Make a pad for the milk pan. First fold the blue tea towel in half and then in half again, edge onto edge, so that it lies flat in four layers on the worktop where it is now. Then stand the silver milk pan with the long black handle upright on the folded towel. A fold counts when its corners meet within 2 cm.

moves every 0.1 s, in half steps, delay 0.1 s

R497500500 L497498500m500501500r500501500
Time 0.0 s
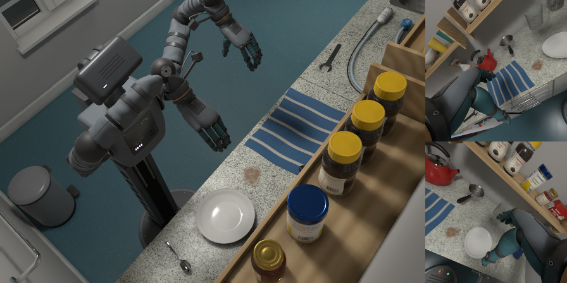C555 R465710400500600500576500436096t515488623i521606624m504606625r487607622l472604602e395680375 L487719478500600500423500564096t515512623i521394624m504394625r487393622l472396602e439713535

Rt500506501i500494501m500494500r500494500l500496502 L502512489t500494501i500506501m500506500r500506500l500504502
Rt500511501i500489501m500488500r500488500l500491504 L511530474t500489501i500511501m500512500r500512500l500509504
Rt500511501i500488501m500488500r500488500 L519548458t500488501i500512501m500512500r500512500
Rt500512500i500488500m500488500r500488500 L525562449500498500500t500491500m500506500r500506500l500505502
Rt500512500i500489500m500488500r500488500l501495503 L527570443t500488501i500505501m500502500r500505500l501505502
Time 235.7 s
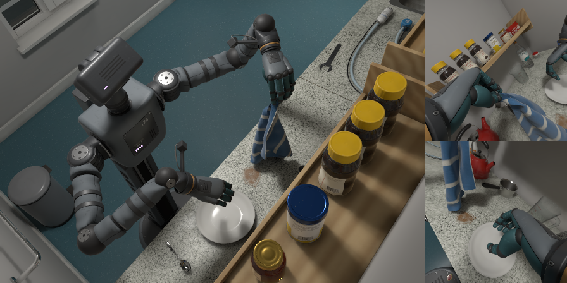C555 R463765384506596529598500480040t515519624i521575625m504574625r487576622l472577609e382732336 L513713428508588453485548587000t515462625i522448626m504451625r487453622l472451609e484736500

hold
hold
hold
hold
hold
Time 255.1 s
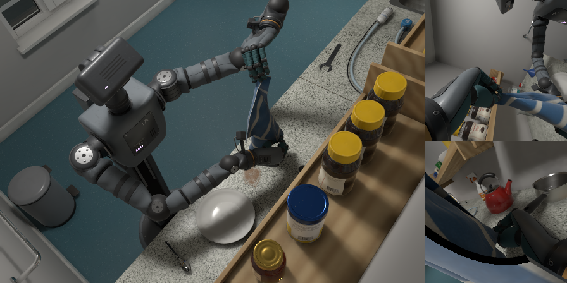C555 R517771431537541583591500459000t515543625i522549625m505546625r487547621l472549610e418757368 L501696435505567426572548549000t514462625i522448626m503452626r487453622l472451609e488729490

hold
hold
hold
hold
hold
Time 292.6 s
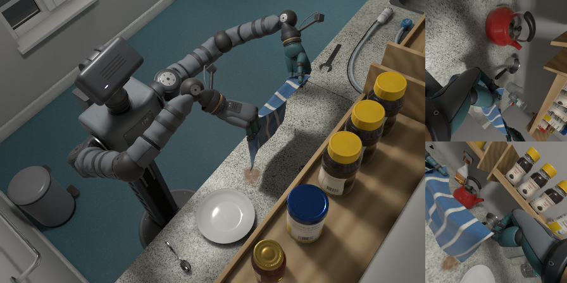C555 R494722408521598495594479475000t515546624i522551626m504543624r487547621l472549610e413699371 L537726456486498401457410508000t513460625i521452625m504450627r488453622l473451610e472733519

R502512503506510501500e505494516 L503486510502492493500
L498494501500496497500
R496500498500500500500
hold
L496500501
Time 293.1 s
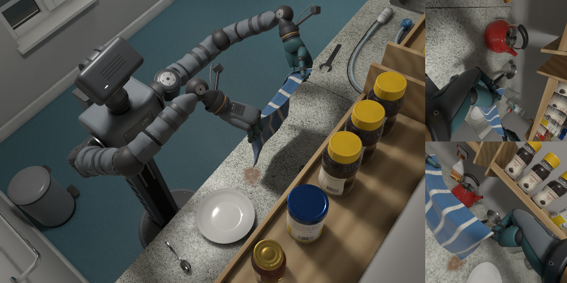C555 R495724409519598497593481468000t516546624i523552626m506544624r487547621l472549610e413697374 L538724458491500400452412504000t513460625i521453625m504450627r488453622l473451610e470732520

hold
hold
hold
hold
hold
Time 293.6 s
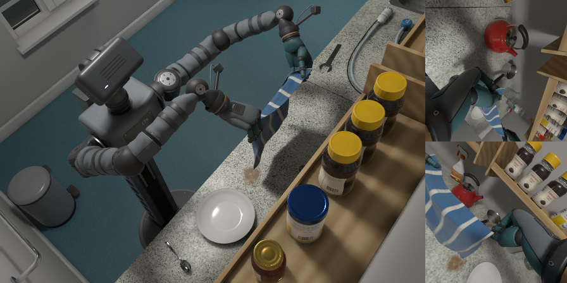C555 R495724409519598497593481468000t516546624i523552626m506544624r487547621l472549610e413698374 L538724459491500400453412504000t513460625i521453625m504450627r488453622l473451610e470732521

hold
hold
hold
hold
hold
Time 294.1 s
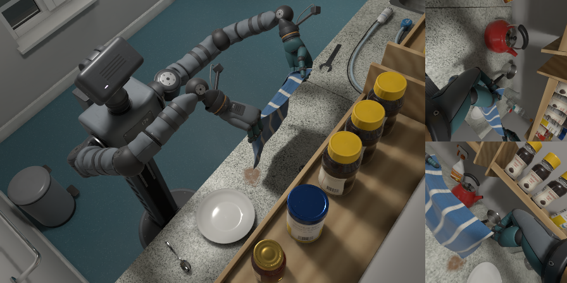C555 R495724409519598497593481468000t516546624i523552626m506544624r487547621l472549610e413698374 L538724458491500400453412504000t513460625i521453625m504450627r488453622l473451610e470732521

hold
hold
hold
hold
hold
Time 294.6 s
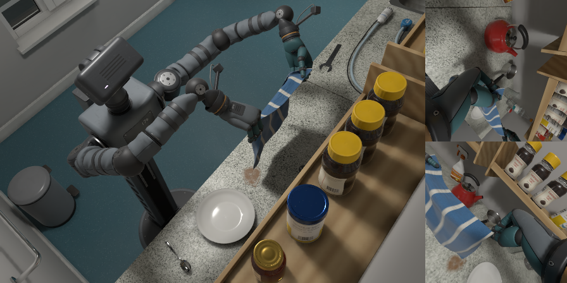C555 R495724409519598497593481468000t516546624i523552626m506544624r487547621l472549610e413698374 L538724458491500400453412504000t513460625i521453625m504450627r488453622l473451610e470732521

hold
hold
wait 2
R480504510501502502500e496490505 L477506509501500502500
R463512520502504506500e486478508 L458514521
R450514527503506508500e481470512 L447516529501500502500
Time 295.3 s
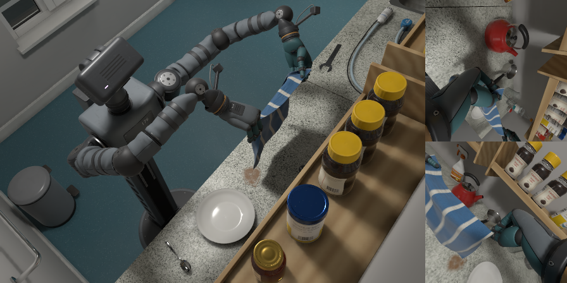C555 R494725410518598497593482468000t516546624i523552626m506544624r487547621l472549610e412697374 L537725459491500400453412504000t513460625i521453625m504450627r488453622l473451610e468731522

R447518529506506508500e484476509 L445520531501500504500
R454530522506506508500 L450532527503500508500
R464544515504508509500 L462544519504500509500
R481554504503508508500 L476552505507496512500
R495560496503506508500 L488558497511494514500
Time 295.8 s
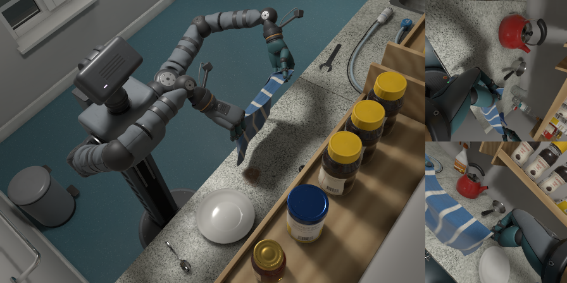C555 R482732417511599501592490461000t516546624i523552626m506544624r487547621l472549610e409692374 L525733467492501400458409502000t513460625i521453625m504450627r488453622l473451610e453724532

R503562490502504506500 L498560491512494516500
R508562484501504504500e523536491 L508558487512494516500
R514558482 L512556483511494514500
R517556480499502498500e522542489 L516554481512494513500
R520554480499500496500e522550486 L519550478514492515500
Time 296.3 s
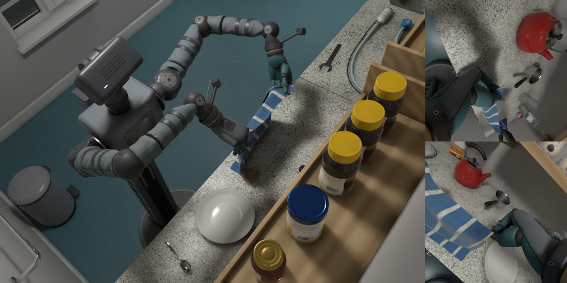C555 R484749414506600502590495457000t516546624i523552626m506544624r487547621l472549610e413700371 L526750464497510401472404491000t514460625i521453625m504450627r488453622l473451610e455724531

R522554479499500496500e521558485 L522548476512492513500
R522552476498500497500e522564486 L522546476512492513500
R525552477498500497500e519562488 L524546475512492513500
R527550475499500496500e516562491 L527546475514492515500
R527550475e514562495 L527544475514492515500
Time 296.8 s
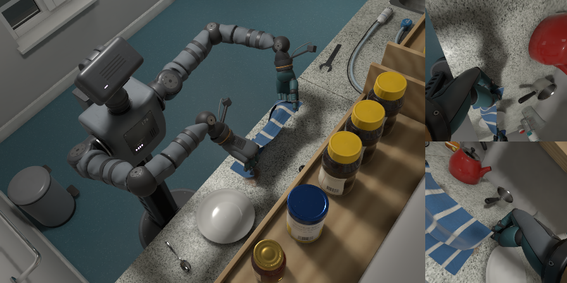C555 R491765407509600501590492457000t516546624i523552626m506544624r487547621l472549610e418715367 L533764458502522402486403478000t514461625i521453625m504450626r488453622l473451610e465729525

R527548473499498498500e509560496 L527540473514490515500
R529546471498496497500e505552496 L529538471515490516500
R532544469499496496500 L530538470515490516500
R533544471500496497500 L531536467515488516500e549524431
R533542471499496498500e507536510 L533534468516490515500e546518421
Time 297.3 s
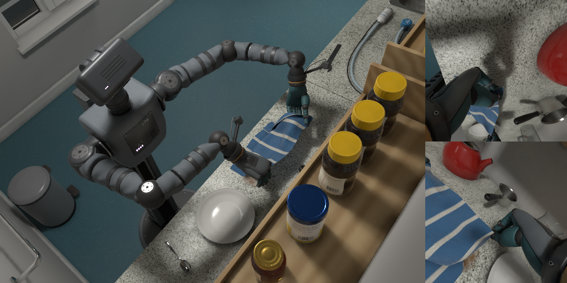C555 R501778400512599500591489460000t516546624i523552626m506544624r487547621l472549610e420729365 L542777450506535407504406465000t515461625i521453625m504451626r488453622l473451610e477741512

R535538469496496495500e507548510 L537530465517492512500e544516408
R536534468497498492500e507544512 L535528464516494511500e541508397
R535532467497500492500 L534524465515496506500e537494393
R524522475498500494500 L524516475512496503500
R514512485499500496500 L516506485508498501500
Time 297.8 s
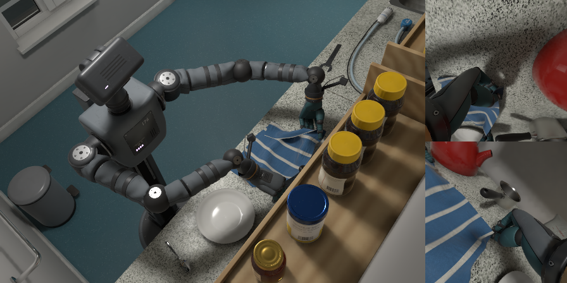C555 R512789390515599498591485462000t516546624i523552626m506544624r487547621l472549610e422739367 L553786441507549413517414452000t515461625i521453625m504451626r488453622l473451610e488743488

R510508490499500496500 L510504490506498501500
R507508492 L500504490506498501500e505470409
R501504494 Le501476437
L486500498
R496496501499500498500 Le500498493
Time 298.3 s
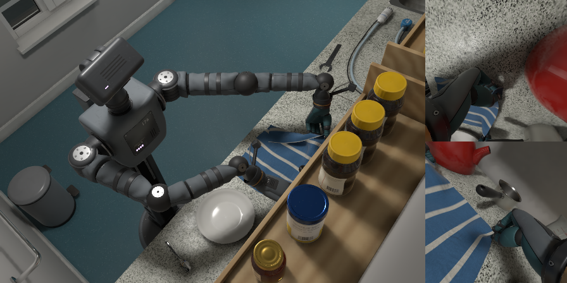C555 R515792387517598498591483462000t516546624i523552626m506544624r487547621l472549610e422741369 L558788437507554416519417448000t515461625i521453625m504451626r488453622l473451610e490737468

Le500498490
Le500496487
Le500496487
Le500496487
Lt505463480i498518491m501511494r500499500l499499500
L488498501t503478490i499505497m501501497r499492501l499495500
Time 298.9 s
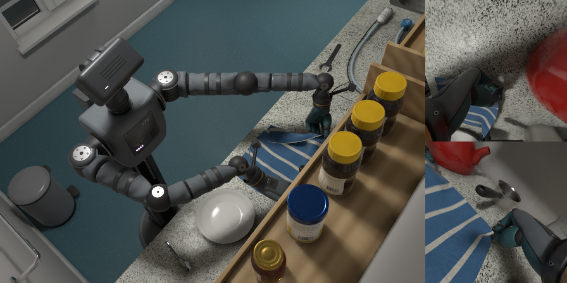C555 R515792387518598497591482462000t516546624i523552626m506544624r487547621l472549610e422741369 L558788437507554416519417448000t515461625i521453625m504451626r488453622l473451610e490737469

L488498501500500500500t500501497i500489500m499488500r500487501l498487501e500498493
Lt499513500i501483502m498485500r500485500l500481500
Lt499515500i501482500m498486499r501490499
Lm499490500r500492499l501493499
Lt500505500i500495499m499495500r500494500l501497499
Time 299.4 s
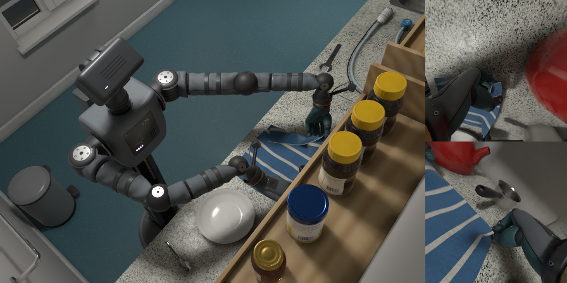C555 R515792387518598497591482462000t516546624i523552626m506544624r487547621l472549610e422741369 L558788437507554416519417448018t515469624i521437626m505437625r488438622l472433610e490737469

hold
Lt500499500i500501500
hold
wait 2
L490498507499494498500t500501500i500499500m500499500r500499500l500499500e499524538
L492496516496486498500e494540566
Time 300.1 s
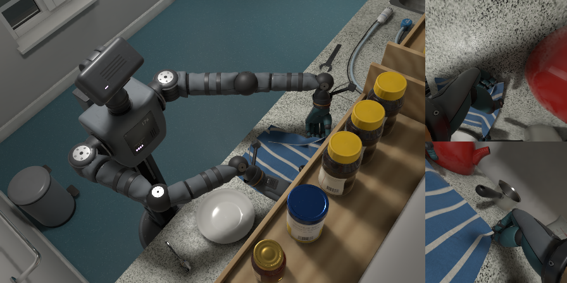C555 R515792387518598497591482462000t516546624i523552626m506544624r487547621l472549610e422741369 L558788438507554416519417448026t515474624i521432625m504432625r487432622l473430609e490737469

L493492530495480496500
L495488536492474493500
L496484538494472492500
L497480540498476491500
L495474544507490492500
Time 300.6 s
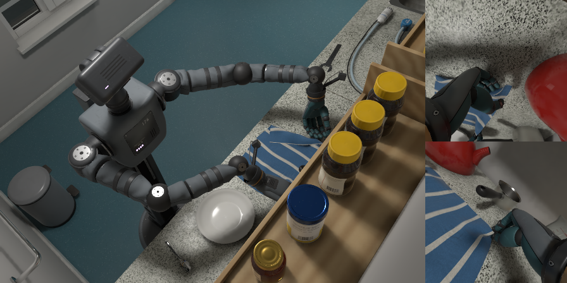C555 R515792388518598497591482462000t516546624i523552626m506544624r487547621l472549610e422741369 L559786446527550418526414456028t515474624i521431625m504431625r487431622l473430609e487746491

L495466551518508491500
L493460555526518491500
L489458556528518491500
L491466544526520491500
L491478524520526490500
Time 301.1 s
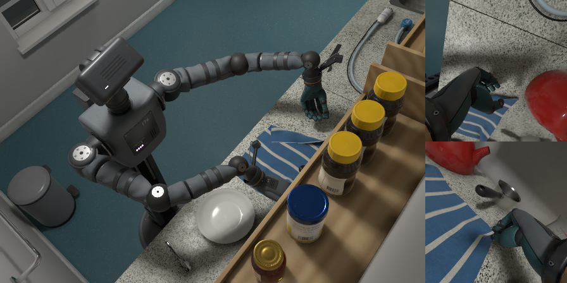C555 R515792387518598497591482462000t516546624i523552626m506544624r487547621l472549610e422741369 L559778461528561426516421441028t515474624i521431625m504431625r487431622l473429609e485741498

L492488513516530491500
L494490509514530492500
L493490508516530491500
L493490508514530489500
L492490509514530489500
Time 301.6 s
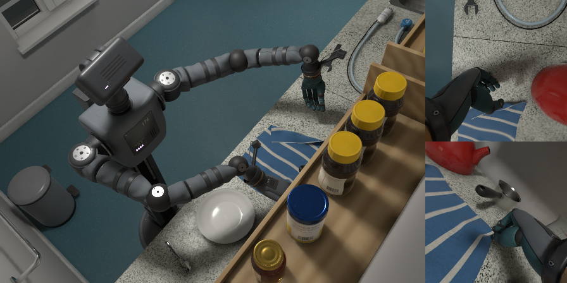C555 R515792387518598497591482462000t516546624i523552626m506544624r487547621l472549610e422741369 L557774466514571431491432427028t515474624i521431625m504431625r487431622l473429609e485739499

L492490509514530492500
L492490509514530492500
L490490507513530490500
L490490507514530489500
L490492507516530491500
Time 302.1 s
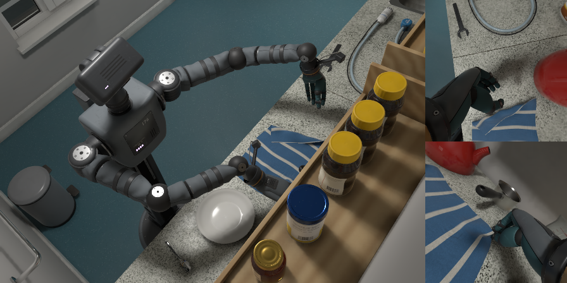C555 R515792387518598497591482462000t516546624i523552626m506544624r487547621l472549610e422741369 L556772468501579439463444426028t515474624i521431625m504431625r487431622l473430609e484738502

L490490507516530491500
L492490506513530490500
L490490507513530490500
L490492507516530491500
L490490507516530491500
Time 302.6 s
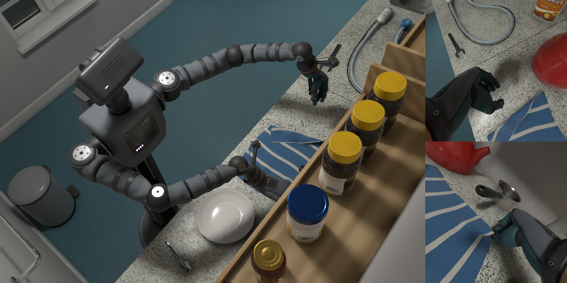C555 R515792387518598497591482462000t516546624i523552626m506544624r487547621l472549610e422741369 L554770471493587452438458434028t515474624i521431625m504431625r487431622l473429609e482738505

L490490507513528490500
L490492507513528490500
L490492507514530492500
L490490507516530491500
L490490507514530489500
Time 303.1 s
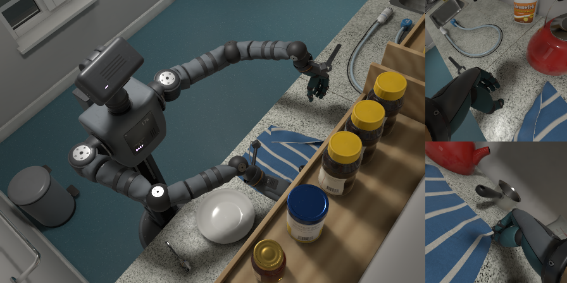C555 R515792387518598497591482462000t516546624i523552626m506544624r487547621l472549610e422741369 L553768474489594468418473450028t515474624i521431625m504431625r487431622l473430609e480737509

L490492507513530490500
L490492507514530492500
L492492509514530492500
L493492508513530490500
L493492508508532491500
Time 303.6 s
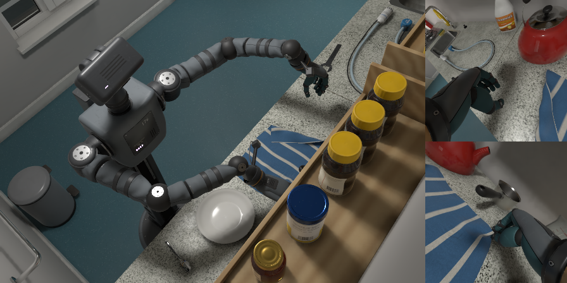C555 R515792387518598497591482462000t516546624i523552626m506544624r487547621l472549610e422741369 L551767477491598484405487473028t515474624i521431625m504431625r487431622l473430609e477736513

L492494506505534494500
L493494508504534495500
L493494508502534496500
L493494508502534496500
L494494509502534493500
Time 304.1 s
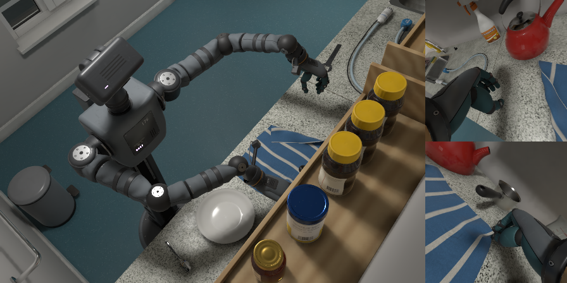C555 R515792387518598497591482462000t516546624i523552626m506544624r487547621l472549610e422741369 L550765479493599492400493505028t515474624i521431625m504431625r487431622l473429609e473734517

L493494508502534493500
L493496508502534496500
L496496508502534496500
L496494508504534495500
L493494508504534495500
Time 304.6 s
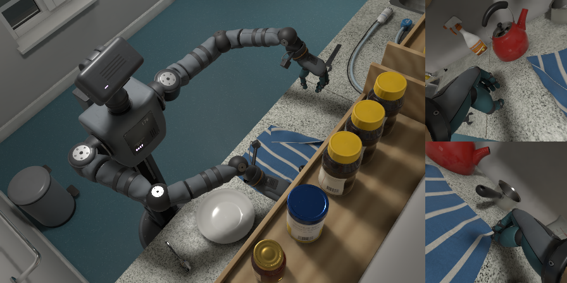C555 R515792387518598497591482462000t516546624i523552626m506544624r487547621l472549610e422741369 L550764482496600496407497537028t515474624i521431625m504431625r487431622l473429609e471733520

L493496508502532496500
L493496508502530496500
L494496505502526496500
L495498504502516496500
L496498501502506499500
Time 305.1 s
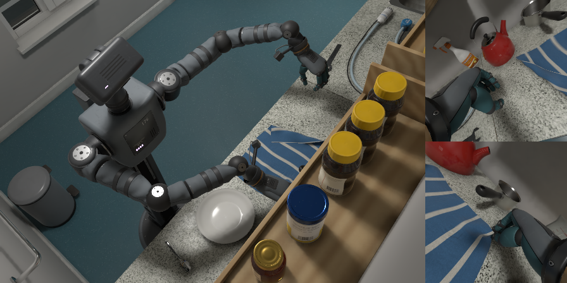C555 R515792387518598497591482462000t516546624i523552626m506544624r487547621l472549610e422741369 L550763484499600500422500562028t515474624i521431625m504431625r487431622l473430609e471733519

hold
hold
hold
Lt506498501i500495501m500499500
Lt531483496i501475500m500486504r500493501l499498500
Lt548464483i503448490m500453501r499479502l496488499
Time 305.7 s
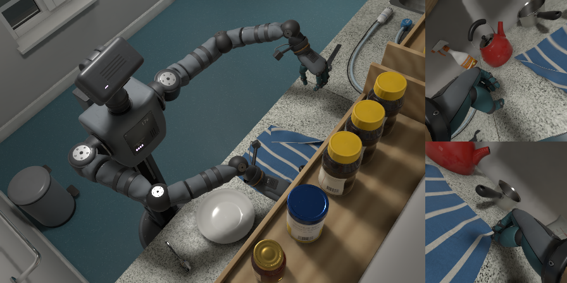C555 R515792387518598497591482462000t516546624i523552626m506544624r487547621l472549610e422741369 L550763484500600500423500564029t518474625i521428626m504431626r487431622l473429609e472733519

Lt545447467i504441478m500436491r497449494l491471494
Lt517441456i504457478m501439479r496437480l489457483
Lt490452463i502478484m501464480r497454480l492464480
Lt488475480i501491492m501484487r498478485l497481486
Lt494493494i499499500m500494494r499492492l500493494
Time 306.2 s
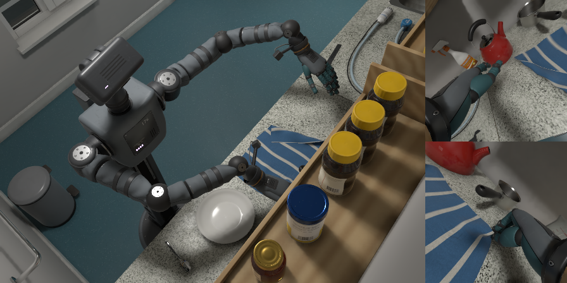C555 R515792387518598497591482462000t516546624i523552626m506544624r487547621l472549610e422741369 L550763484500600500423500564028t562401578i526363603m504354610r483364606l461384592e472733519

Lt500508505i493523517m499521512r500506504l500499499
Lt495522512i491557527m499574514r502551518l502521512
Lt483536512i493580519m501599480r506591496l510563508
Lt470544502i497564506m503575456r507586458l515576480
Lt472536495i500535498m502533455r504548448l513555461
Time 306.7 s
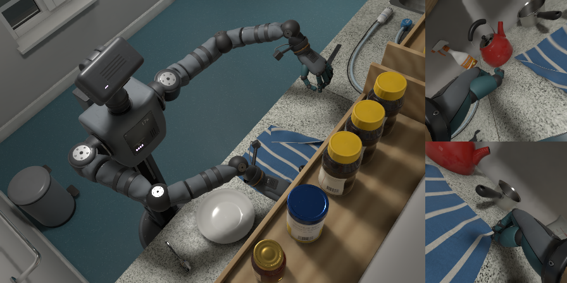C555 R515792387518598497591482462000t516546624i523552626m506544624r487547621l472549610e422741369 L550763484500600500423500564000t547425588i516427629m505441608r488433613l468424603e472733519

Li501515497
Lt492509498
Lt496503497m500500497r500500496l501501494
L495504484t497502498l500500496
L495510459501500502500
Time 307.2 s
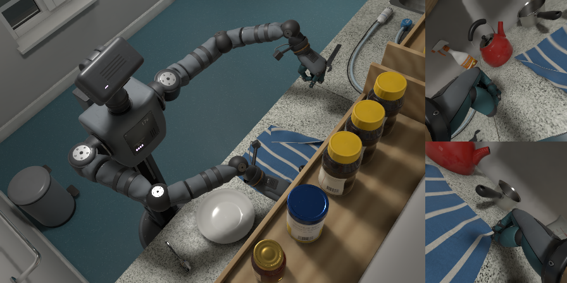C555 R515792387518598497591482462000t516546624i523552626m506544624r487547621l472549610e422741369 L550763484500600500423500564000t523454581i517451625m506456575r490460567l478462562e472733519

L494516438502500503500
L492520426502500503500
L492522422502500503500e529510469
L493522420502500503500e531506465
L493520420504500502500e531512457
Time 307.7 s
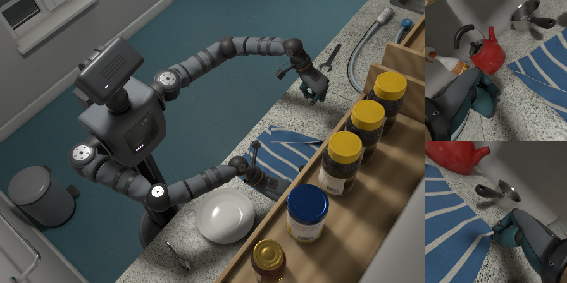C555 R515792387518598497591482462000t516546624i523552626m506544624r487547621l472549610e422741369 L548769465496600502423496564000t521455580i517452625m506456574r490460566l478462560e476736514

L492520422504500502500
L490522420502500503500
L493524420502500503500
L494536432502500503500
L494552445
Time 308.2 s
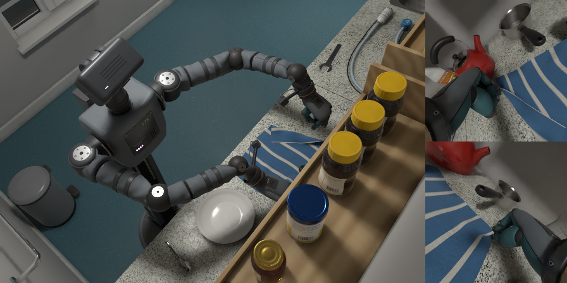C555 R515792387518598497591482462000t516546624i523552626m506544624r487547621l472549610e422741369 L547776443493600506424491564000t521455580i517452625m506456574r490460566l478462560e483739502

L494562462
L496562478500500500500
L496554488
L496540491
L494522502
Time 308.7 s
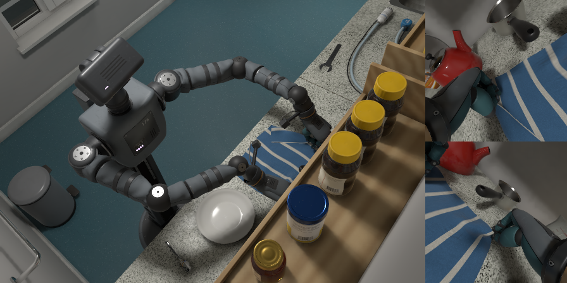C555 R515792387518598497591482462000t516546624i523552626m506544624r487547621l472549610e422741369 L547792435492599506424490564000t521455580i517452625m506456574r490460566l478462560e485745496

L490508520
L487500532
L483498535
L479498533
L475500531
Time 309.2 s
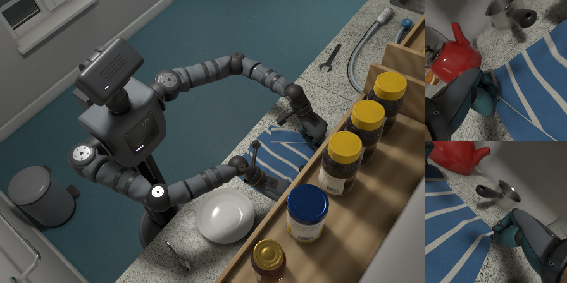C555 R515792388518598497591482462000t516546624i523552626m506544624r487547621l472549610e422741369 L544794442493600506424490564000t521455580i517452625m506456574r490460566l478462560e483745501

L473500527
L469498525
L468498524
L469498523
L478498514
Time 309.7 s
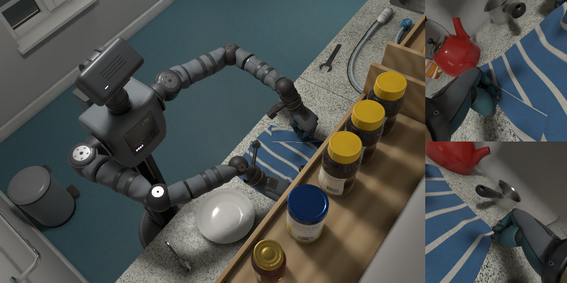C555 R515792387518598497591482462000t516546624i523552626m506544624r487547621l472549610e422741369 L537794449493600506424491564000t521455580i517452625m506456574r490460566l478462560e478742511

L489500506
L496500501
hold
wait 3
L497496500
hold
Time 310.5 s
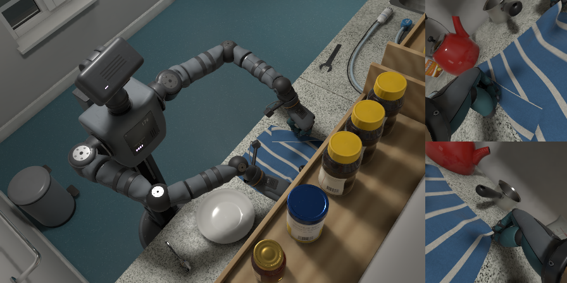C555 R515792387518598497591482462000t516546624i523552626m506544624r487547621l472549610e422741369 L535794451492600506424490564000t521455580i517452625m506456574r490460566l478462560e476740513

hold
L497494500
L496476501
L493458498500502500500
L484458492500510500500
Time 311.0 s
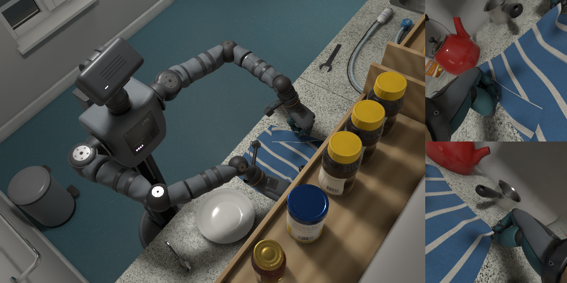C555 R515792387518598497591482462000t516546624i523552626m506544624r487547621l472549610e422741369 L535792451493600506424490564000t521455580i517452625m506456574r490460566l478462560e476740514

L473472487500518500500
L466486485500526500500
L462496483500530500500
L461500481500532500500
L460500483500532500500
